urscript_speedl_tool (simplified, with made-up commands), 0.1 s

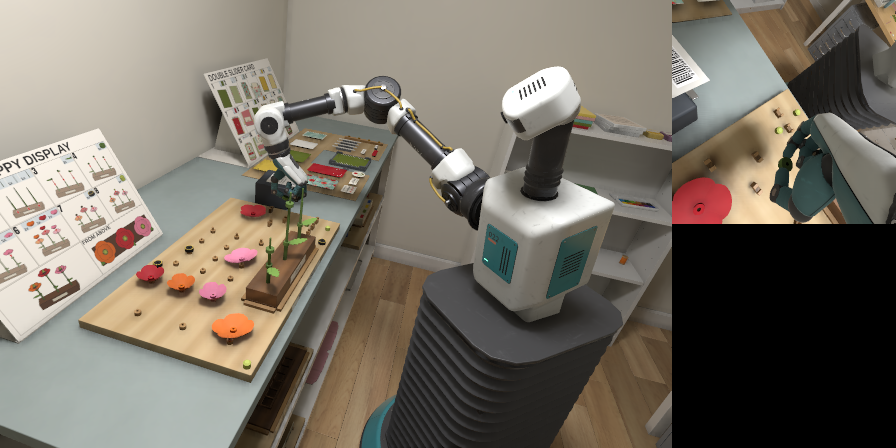R -85 520 1036, -26 96 -7, 96 26 5, 5, tips 17 32 106, 18 61 108, 7 44 67, -10 41 60, -21 41 54. Base. Camera 618, 6 49 87, 99 -11 0

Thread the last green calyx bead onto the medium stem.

speedl(in_tool([-0.181, -0.037, -0.134, 0.50, 0.01, 1.11]), a=5)
rq_move(249)
set_thumb([0.000, 0.000, 0.000])
set_index([0.000, 0.000, 0.000])
set_middle([0.000, 0.000, 0.000])
set_ring([0.000, 0.000, 0.000])
set_little([0.000, 0.000, 0.000])
set_base([0.000, 0.000, 0.00])
